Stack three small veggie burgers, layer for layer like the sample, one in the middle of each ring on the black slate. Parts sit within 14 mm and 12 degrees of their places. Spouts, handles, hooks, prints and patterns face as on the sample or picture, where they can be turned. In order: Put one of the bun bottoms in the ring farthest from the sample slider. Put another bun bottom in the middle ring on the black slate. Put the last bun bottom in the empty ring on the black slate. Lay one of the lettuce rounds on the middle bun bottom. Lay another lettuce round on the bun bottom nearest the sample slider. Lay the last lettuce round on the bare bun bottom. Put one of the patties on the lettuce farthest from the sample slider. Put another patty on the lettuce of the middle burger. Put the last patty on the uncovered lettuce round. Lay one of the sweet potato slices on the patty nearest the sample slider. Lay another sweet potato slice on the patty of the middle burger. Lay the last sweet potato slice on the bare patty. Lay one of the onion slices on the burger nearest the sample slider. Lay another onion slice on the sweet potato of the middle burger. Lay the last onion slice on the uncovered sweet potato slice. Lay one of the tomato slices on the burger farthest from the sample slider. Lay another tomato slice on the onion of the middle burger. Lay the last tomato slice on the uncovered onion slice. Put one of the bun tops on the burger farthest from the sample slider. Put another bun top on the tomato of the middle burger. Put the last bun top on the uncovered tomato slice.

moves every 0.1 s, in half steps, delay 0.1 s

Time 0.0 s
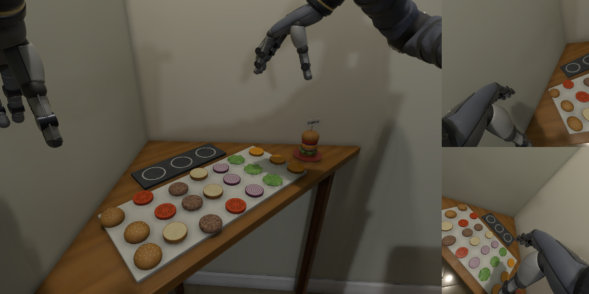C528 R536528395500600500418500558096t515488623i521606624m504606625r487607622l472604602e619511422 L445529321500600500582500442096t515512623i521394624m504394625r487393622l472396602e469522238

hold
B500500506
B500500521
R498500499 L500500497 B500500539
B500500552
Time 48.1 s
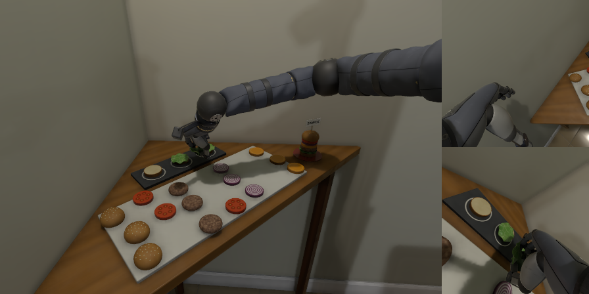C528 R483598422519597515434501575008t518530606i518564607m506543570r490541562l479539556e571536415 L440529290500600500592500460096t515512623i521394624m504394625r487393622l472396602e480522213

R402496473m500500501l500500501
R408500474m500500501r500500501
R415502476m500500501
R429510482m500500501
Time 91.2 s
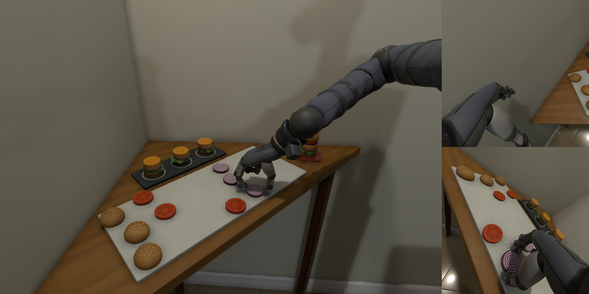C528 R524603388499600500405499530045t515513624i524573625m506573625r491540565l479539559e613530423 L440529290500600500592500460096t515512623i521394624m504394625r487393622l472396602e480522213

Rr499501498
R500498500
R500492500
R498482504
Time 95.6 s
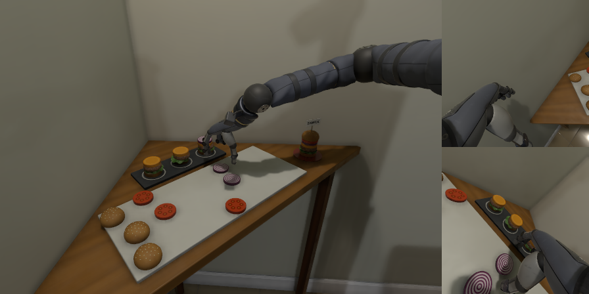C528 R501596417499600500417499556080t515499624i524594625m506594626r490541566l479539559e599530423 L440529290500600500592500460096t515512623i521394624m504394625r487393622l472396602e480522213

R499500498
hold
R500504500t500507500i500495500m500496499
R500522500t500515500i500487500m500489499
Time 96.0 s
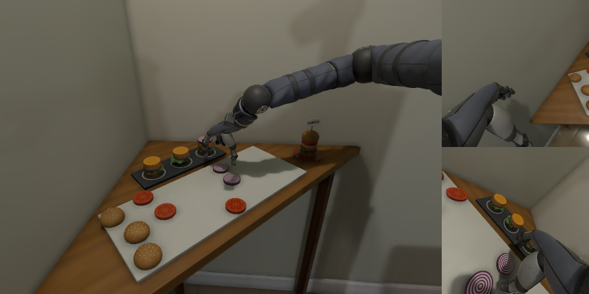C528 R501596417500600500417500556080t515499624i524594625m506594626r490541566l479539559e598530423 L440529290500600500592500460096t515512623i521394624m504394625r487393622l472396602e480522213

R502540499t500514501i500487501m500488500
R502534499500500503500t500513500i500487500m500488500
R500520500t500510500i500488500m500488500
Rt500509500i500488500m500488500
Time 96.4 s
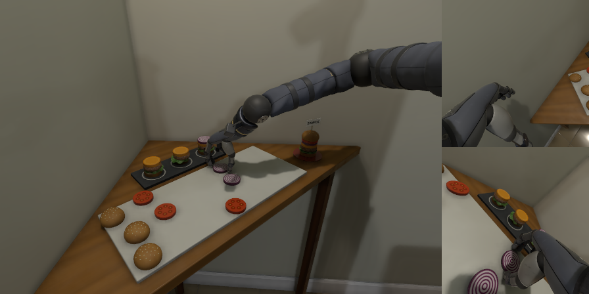C528 R501602417499600500417499555051t515514624i524580626m506582625r490541566l479539559e598533423 L440529290500600500592500460096t515512623i521394624m504394625r487393622l472396602e480522213

Rt500497500i500499500m500492500
Rt500500499m500502500r500500499l500500499
Rt500501499i500501499r500500498
Rt500503500l500500498
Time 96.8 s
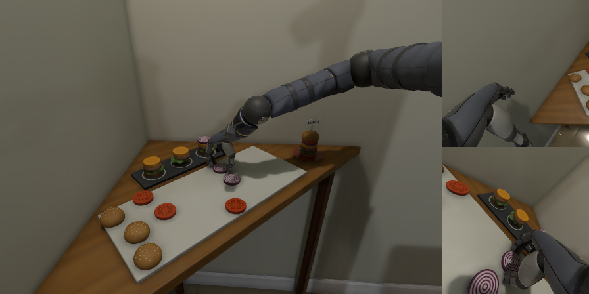C528 R501603417499600500417499555044t515515624i524574626m506575626r490541565l479539559e598533423 L440529290500600500592500460096t515512623i521394624m504394625r487393622l472396602e480522213

Rt500504500i500498499m500499499r500500498
Ri500497500
hold
Rr500500499
R498492501m500499500l501501499
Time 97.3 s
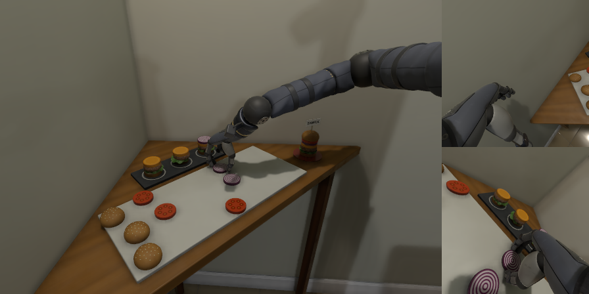C528 R501603416499600500417499555043t515517624i524574625m506576625r490541563l478539557e598533423 L440529290500600500592500460096t515512623i521394624m504394625r487393622l472396602e480522213

R497482502
R484468505
R469458509m500499500
R444456519
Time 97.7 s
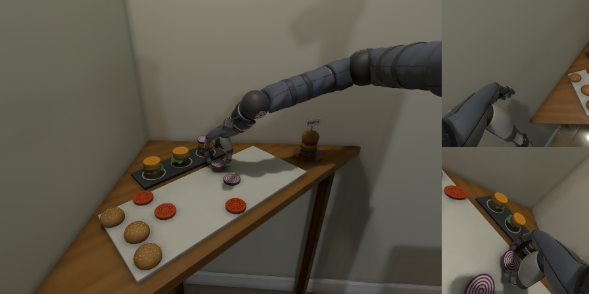C528 R500599417499600500417499555042t515517624i524574625m506575625r490541562l479540556e597532423 L440529290500600500592500460096t515512623i521394624m504394625r487393622l472396602e480522213

R423460528
R410464531i499497500
R406468533e415488480
R416478529
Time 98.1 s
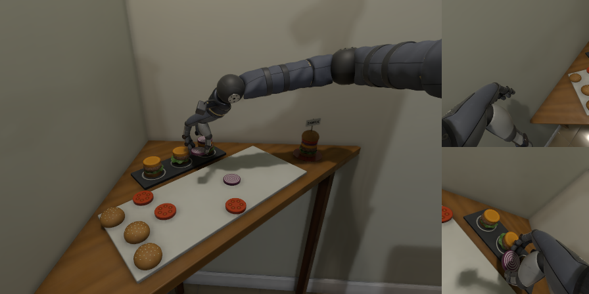C528 R482590423499600500417499555041t515517624i524574626m506574625r490541562l479540556e585531421 L440529290500600500592500460096t515512623i521394624m504394625r487393622l472396602e480522213

R432490523t501503500
R457508516
R481518508
R495514504m500499500
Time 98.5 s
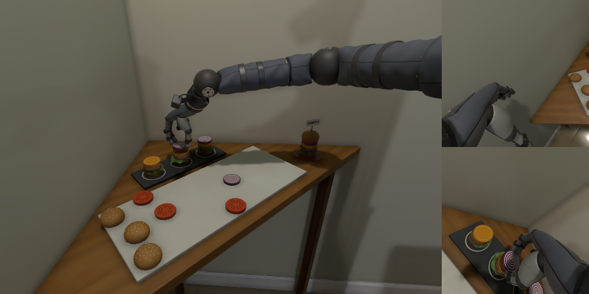C528 R469589428499600500417499555041t515517624i523574626m506574625r490541562l479540556e570530416 L440529290500600500592500460096t515512623i521394624m504394625r487393622l472396602e480522213

R501504502
Rt500504500
Ri500497499
Rt500503499
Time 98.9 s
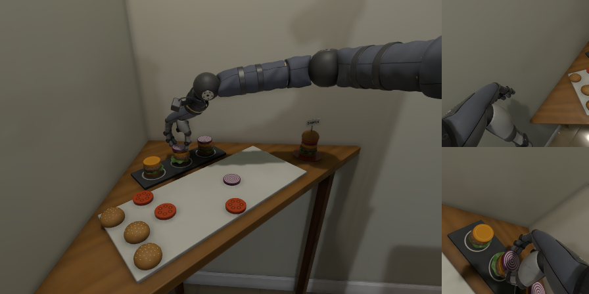C528 R469590428499600500417499555041t515517624i523574626m506574625r490541562l479540556e570531416 L440529290500600500592500460096t515512623i521394624m504394625r487393622l472396602e480522213

R500504500t500501500i500499500
R500508500t500499500i500501500m500501500
R500506500t500498500i500503500m500503500
Rt500496500i500504500m500504500
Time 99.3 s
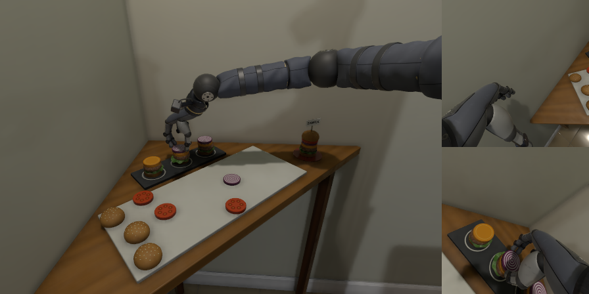C528 R468591428499600500417499555042t515517624i524574626m506574625r490541562l479540556e570531415 L440529290500600500592500460096t515512623i521394624m504394625r487393622l472396602e480522213

R500494500t500495500i500505500m500505500
R505484496t500489500i500513500m500511500r500500502l500500501
R518478488t500485500i500517500m500516501l500500502
R537478476500502500500t500488500r500500502l500499502
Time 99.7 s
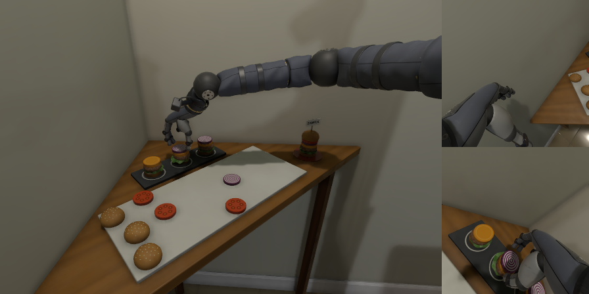C528 R469589428499600500417499555060t515508625i524585626m506583625r490541563l479540557e570531416 L440529290500600500592500460096t515512623i521394624m504394625r487393622l472396602e480522213

R557488462500504500500t500494500m500508500r500500502
R574502452l500500501
R583514447499504498500l500500501
R586518444499504498500
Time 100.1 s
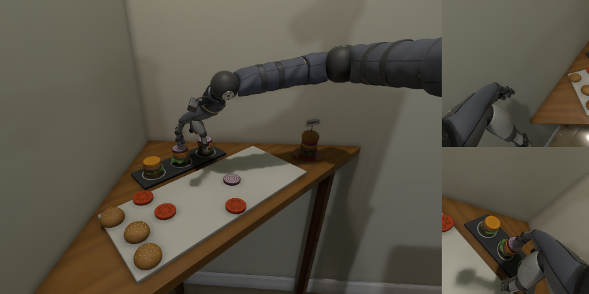C528 R483588419498600501418498557080t515499625i524594626m506594625r490541566l479539559e581529420 L440529290500600500592500460096t515512623i521394624m504394625r487393622l472396602e480522213

R585518443499504498500
R583518444499504498500
R575520450
R562520459499502498500
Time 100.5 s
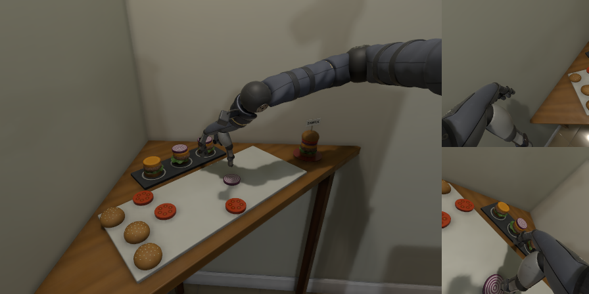C528 R501592407499600500420499560080t515499625i524594626m506595625r490541566l478539559e594530423 L440529290500600500592500460096t515512623i521394624m504394625r487393622l472396602e480522213

R542520472
R523520484500502500500
R509512493
R503504498
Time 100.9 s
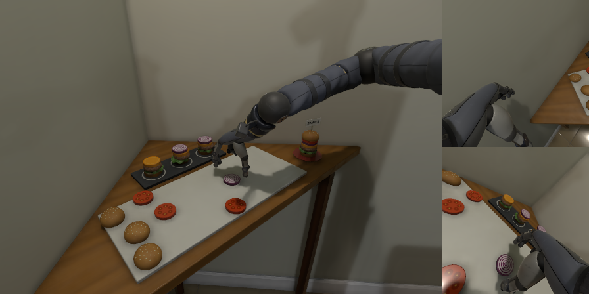C528 R509596402499600500421499561080t515499625i524594626m506595625r490541566l478539559e600531423 L440529290500600500592500460096t515512623i521394624m504394625r487393622l472396602e480522213

hold
hold
R501522502500500497500t500508500i500493500m500492500
R500542503t500511500i500489500m500488500
R500538503t500511500i500489500m500488500
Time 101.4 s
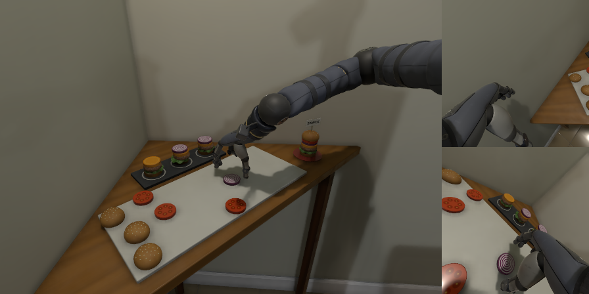C528 R509598401499600501421499561077t515501625i524593626m506593625r490541566l478539559e600532423 L440529290500600500592500460096t515512623i521394624m504394625r487393622l472396602e480522213

R500520500t500510500i500489500m500488500
R502508499t500510500i500489500m500488500
Rt500510500i500488500m500488500
Rt500505500i500494500m500498500
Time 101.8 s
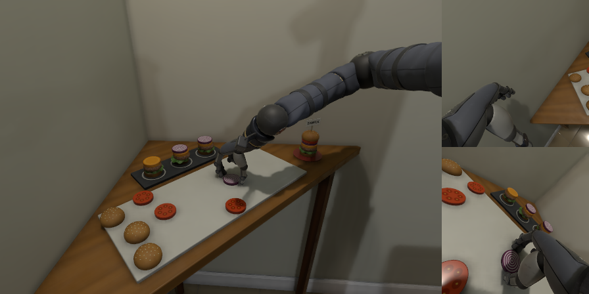C528 R509603402500600500421500561047t515515625i524578626m506576625r490541566l478539559e599534422 L440529290500600500592500460096t515512623i521394624m504394625r487393622l472396602e480522213

Rt500501499i500499499m500499499
Rt501501499r500500498l501500499
Rl501500498
Rt501504500i500498500m500498500r500500498
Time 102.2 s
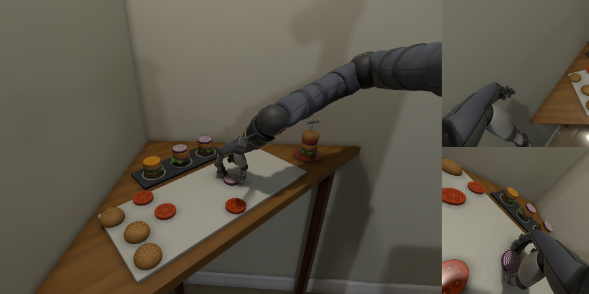C528 R509603402500600500421500561045t515514624i524575625m507574625r490541565l479539559e599534422 L440529290500600500592500460096t515512623i521394624m504394625r487393622l472396602e480522213

Rt500504500r500500498
R500498500l500500499
R498490501
R496480501
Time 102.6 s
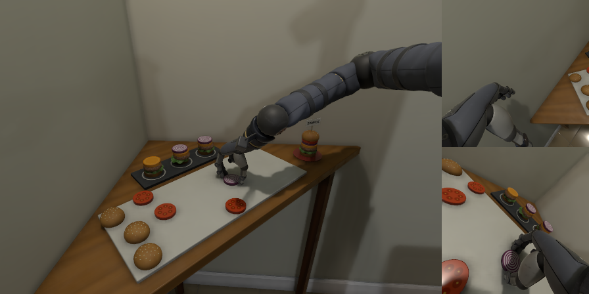C528 R509603402500600501421500561044t515515624i524574625m507574625r490541563l479539557e599534422 L440529290500600500592500460096t515512623i521394624m504394625r487393622l472396602e480522213

R480470503
R459466507
R435468511
R413474516e429494490
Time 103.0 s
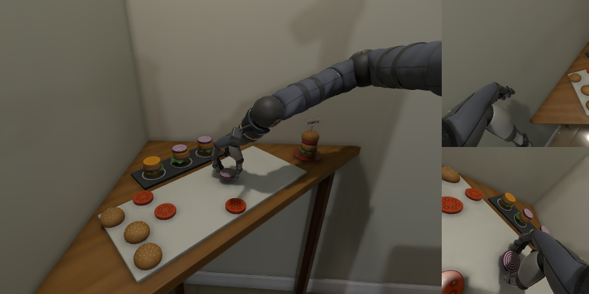C528 R505598402500600501421500561044t515515624i524574625m507574625r490541563l479539557e596533422 L440528290500600500592500460096t515512623i521394624m504394625r487393622l472396602e480522213

R401478517
R397480518
R395480519
R395480519
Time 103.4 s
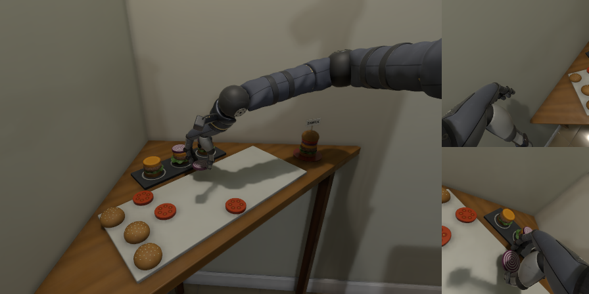C528 R484593406500600500421500561044t515515624i524574625m507574625r490541563l479539557e579532419 L440529290500600500592500460096t515512623i521394624m504394625r487393622l472396602e480522213

R397482518
R397484518
R408492516
R426500513
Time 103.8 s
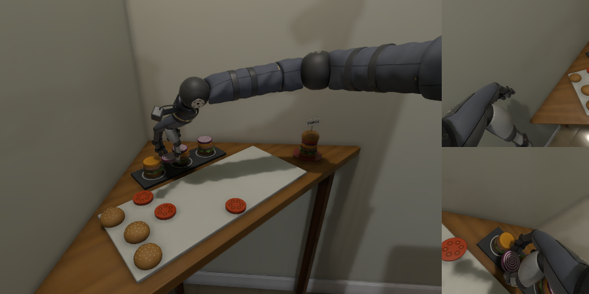C528 R461589410501600500421501561044t515515624i524574625m507574625r490541563l479539557e560531410 L440529290500600500592500460096t515512623i521394624m504394625r487393622l472396602e480522213

R453512509
R478518505
R494514502
hold
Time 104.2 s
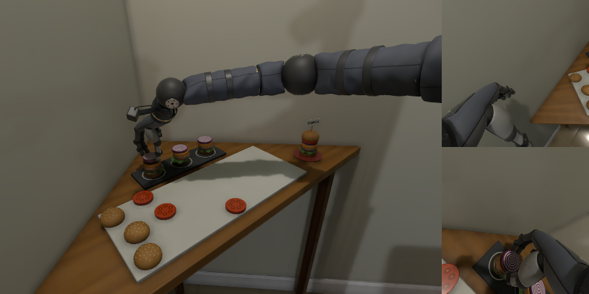C528 R450591412500600500421500561044t515515624i524574625m507574625r490541563l479539557e550532402 L440529290500600500592500460096t515512623i521394624m504394625r487393622l472396602e480522213

hold
hold
R500506500t500502500i500499500m500499500
R500510500t500499500i500500501m500499500
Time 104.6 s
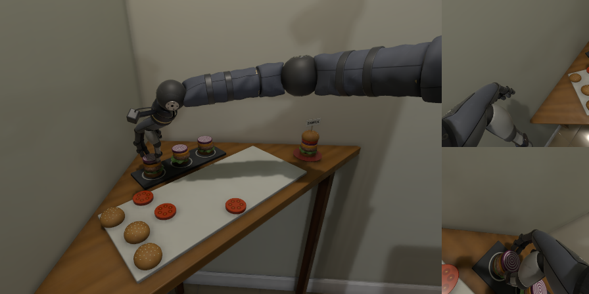C528 R450591412500600500421500561044t515515624i524574625m507574625r490541563l479539557e550533402 L440529290500600500592500460096t515512623i521394624m504394625r487393622l472396602e480522213

Rt500498500i500502500m500502500
R500500500t500497500i500503500m500503500
R500492500t500496500i500504499m500505500
R500486497t500493500i500509500m500510500r500500501l500500501
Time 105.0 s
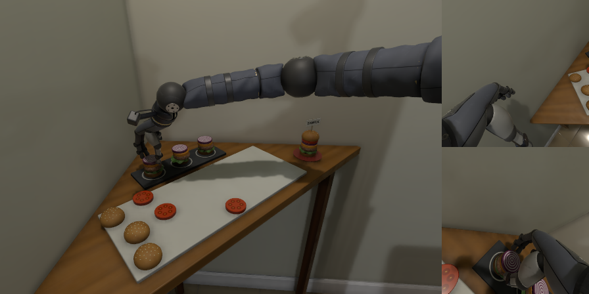C528 R450592412500600500421500561049t515513624i524577626m507576626r490541563l479539557e549533402 L440529290500600500592500460096t515512623i521394624m504394625r487393622l472396602e480522213

R500478484500502500500t500486500i500516500m500517500r500500502l500500502
R501476466i500516500m500516500
R501486443500504500500r500500502l500500502
R502502425500506500500
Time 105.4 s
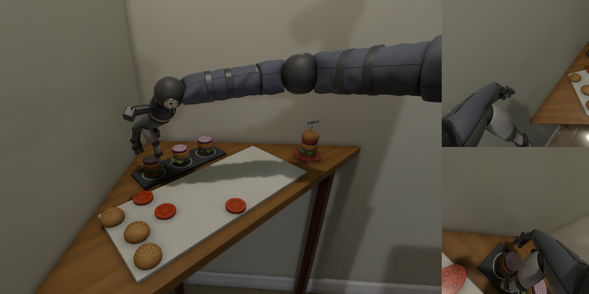C528 R450588407500600501422500562079t515499625i524594626m507594626r490541564l478539558e549531402 L440529290500600500592500460096t515512623i521394624m504394625r487393622l472396602e480522213

R501514415
R503522416500504500500r500500501
R503524426500506500500
R502526438
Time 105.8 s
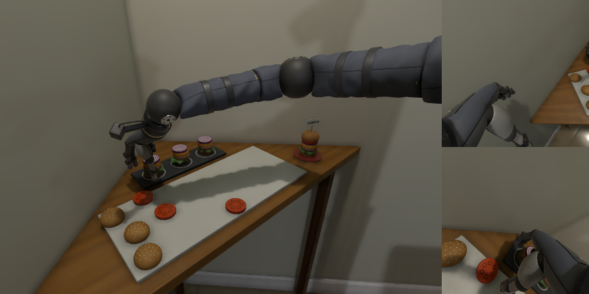C528 R450591389499600501424499565082t515498624i524595625m507596626r490540566l478539559e546533399 L440529290500600500592500460096t515512623i521394624m504394625r487393622l472396602e480522213

R500524459499502498500
R501522479
hold
R502504499
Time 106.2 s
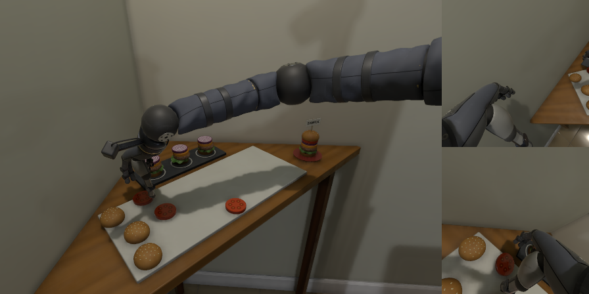C528 R450596382500600500425500566082t515498624i524595625m507596626r490540566l478539560e544535395 L440529290500600500592500460096t515512623i521394624m504394625r487393622l472396602e480522213

hold
hold
R500520500t500504500i499496500m500497500
R500540500501500502500t500512500i499488500m500489500
R500536500t500512500i500488500m500489500
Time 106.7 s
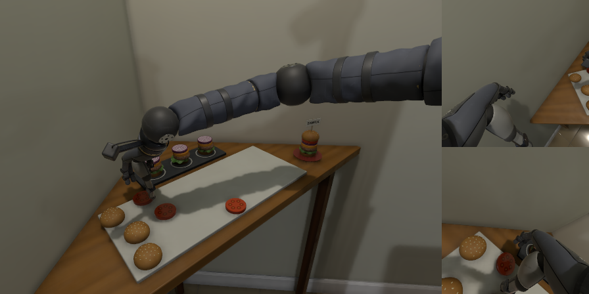C528 R450598381500600500425500566081t515499624i524595625m507595626r490540566l478539560e544536395 L440529290500600500592500460096t515512623i521394624m504394625r487393622l472396602e480522213

R500518500t500511500i500489500m500488500
R502508499t500511500i500488500m500488500
Rt500510500i500488500m500488500
Rt500510500i500488500m500487500
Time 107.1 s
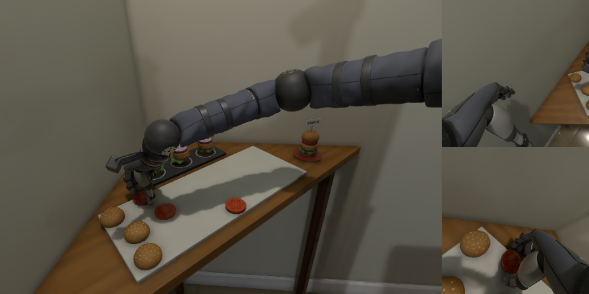C528 R450603381500600501425499566051t515513624i524579626m507580626r490540566l478539560e544539394 L440529290500600500592500460096t515512623i521394624m504394625r487393622l472396602e480522213

Rt500501500i500500499m500500499r500500499
Rr500500498l501500498
Rt501502499r500500497
Rt501504499i500498500m500498499
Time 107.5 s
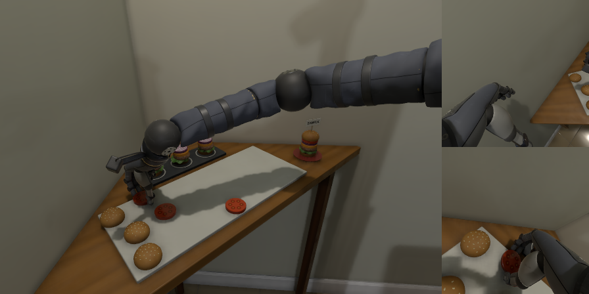C528 R450603381499600501425499566047t515513625i524576625m507576625r490540565l478539559e544539394 L440529290500600500592500460096t515512623i521394624m504394625r487393622l472396602e480522213

Rl500500499
R500498500
R500490500r500500499
R500480503l500500499
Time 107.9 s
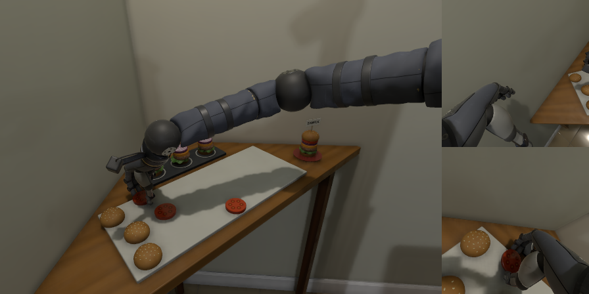C528 R450603381500600501425499566046t515514624i524576625m507576625r490540563l479539557e544539394 L440529290500600500592500460096t515512623i521394624m504394625r487393622l472396602e480522213

R500466513
R500454526
R499446550
R499448572
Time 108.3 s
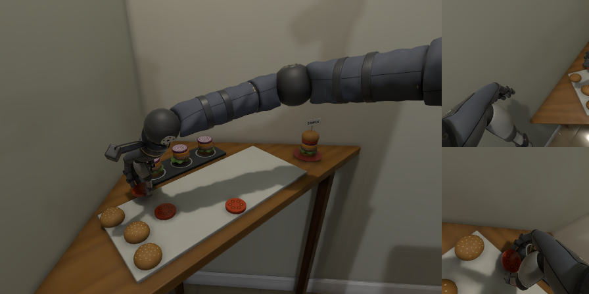C528 R450597384499600501425499566046t515515624i524575625m507576625r490540562l479539556e544535396 L440529290500600500592500460096t515512623i521394624m504394625r487393622l472396602e480522213

R500452590
R499462592
R499478585
R499496570
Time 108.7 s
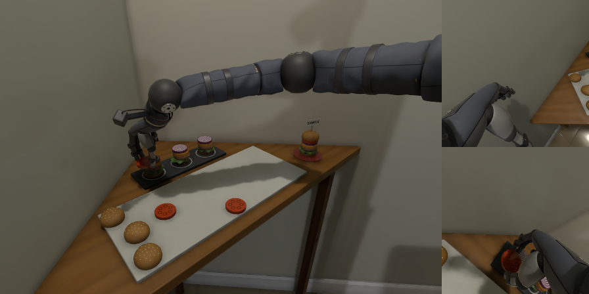C528 R450586402500600501425499566045t515515624i524575625m507576625r490540562l478539556e548530401 L440529290500600500592500460096t515512623i521394624m504394625r487393622l472396602e480522213

R500512541
R500520516
R500516503
hold
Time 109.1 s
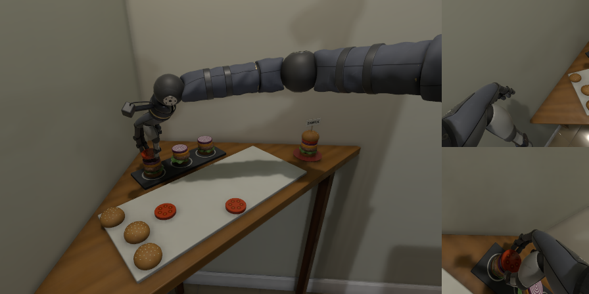C528 R450588412500600500425499566045t515515624i524575625m507575625r490540562l478539556e549530402 L440529290500600500592500460096t515512623i521394624m504394625r487393622l472396602e480522213

hold
hold
R500504500t500501500i500499500m500499500
R500508500t500499500i500501500m500501500
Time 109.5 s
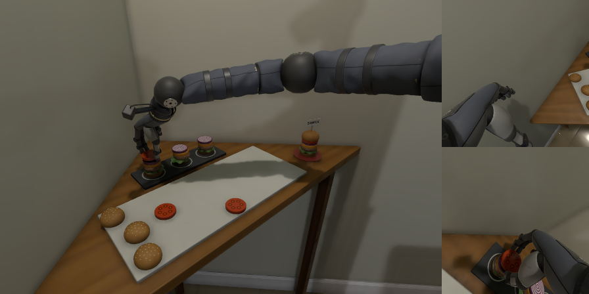C528 R450589412499600501425499566045t515515624i524575625m507575625r490540562l478539556e549531402 L440529290500600500592500460096t515512623i521394624m504394625r487393622l472396602e480522213

R500508500t500498500i500502500m500502500
R500500500t500497500i500503500m500503500
R500490500t500496500i500504500m500504500
R502482496t500490500i500511500m500511500r500500501l500500501
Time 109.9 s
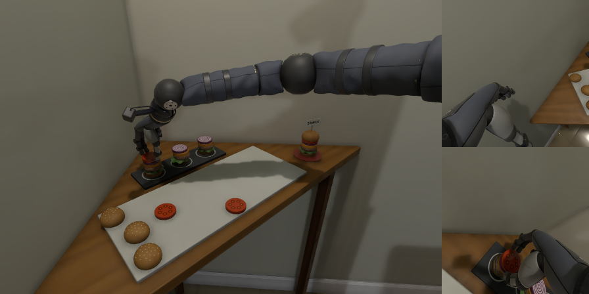C528 R450590412500600501425499566049t515513624i524577625m507578625r490540562l478539556e549531401 L440529290500600500592500460096t515512623i521394624m504394625r487393622l472396602e480522213

R508474484500502500500t500485500i500517500m500517500r500500502l500500502
R515470465t500488500
R524482440500502500500t500494500r500500502l500500502
R533502420500504500500r500500502
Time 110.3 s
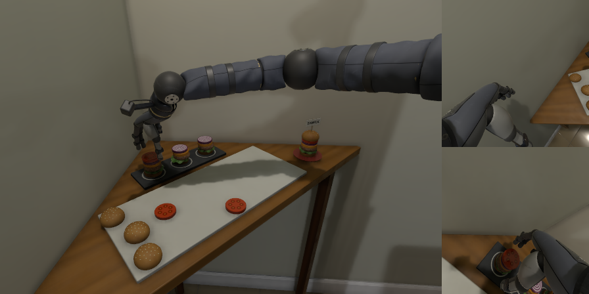C528 R452584407499600501426499567080t515499624i524594625m507594625r490540564l478539558e550529403 L440529290500600500592500460096t515512623i521394624m504394625r487393622l472396602e480522213

R538516409500504500500l501500501e507518502
R538522406499504498500
R538524406499504498500
R538524409500504500500
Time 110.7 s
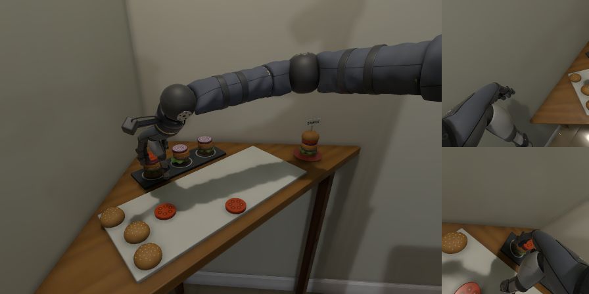C528 R459587389499600501428499569081t515498624i524595625m507595625r490540566l479539559e552531404 L440529290500600500592500460096t515512623i521394624m504394625r487393622l472396602e480522213

R534526417500504500500
R528528432499504498500
R516526456
R508524478
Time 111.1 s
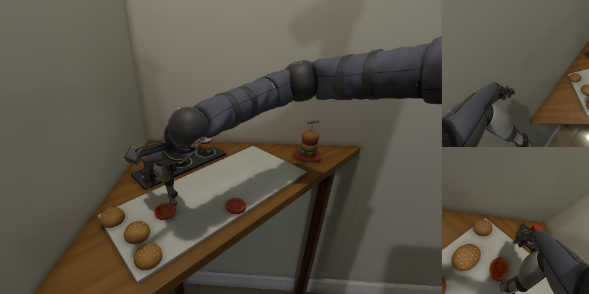C528 R466593372499600501430499572081t515498624i524595625m507595625r490540566l479539559e550535401 L440529290500600500592500460096t515512623i521394624m504394625r487393622l472396602e480522213

R504514492
hold
hold
R500500500
R500504500t500505500i500495500m499495500
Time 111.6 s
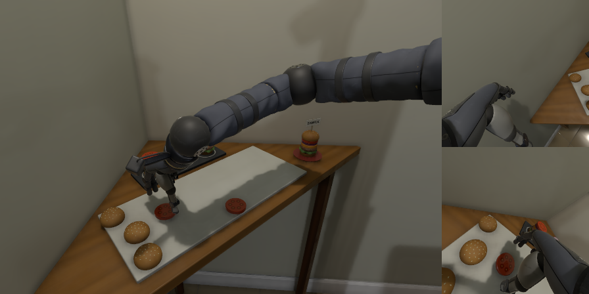C528 R467596369499600501430499572081t515498624i524595625m507595625r490540566l479539559e549537400 L440529290500600500592500460096t515512623i521394624m504394625r487393622l472396602e480522213

R500524500t500513500i500488500m499487500
R500540500t500513500i500488500
R500536500t500512500i500488500m500488500
R500518500t500511500i500488500m500488500
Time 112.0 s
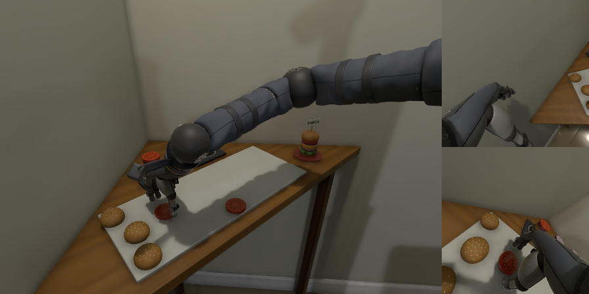C528 R467601369500600500430499572060t515509624i524584625m506584625r490540566l479539559e549539399 L440529290500600500592500460096t515512623i521394624m504394625r487393622l472396602e480522213

R502508499t500510500i500488500m500489500
Rt500498500i500493500
Rt500501500i499501500m500502500r500500499l500500499
Rt500501500r500500498l500500498
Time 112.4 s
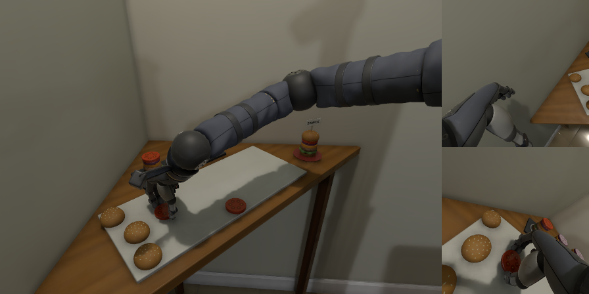C528 R467603369499600501430499572045t515514625i524574626m506575625r490540566l479539559e549540399 L440529290500600500592500460096t515512623i521394624m504394625r487393622l472396602e480522213

R501502502502500499500r500500497
Rt501502500l500500498
Rt500503500i500497500m500498500
hold
